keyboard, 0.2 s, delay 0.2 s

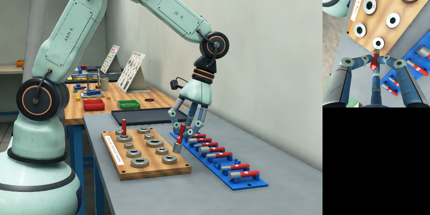R 62 278 999, -33 94 -10, 90 34 26, 10, tips 0 -18 145, 8 6 145, -9 5 145. Base. Camera 380, 0 20 98, 100 0 0

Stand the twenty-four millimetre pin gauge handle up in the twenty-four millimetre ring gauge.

> a40 f2 s4 i2 l5 x9
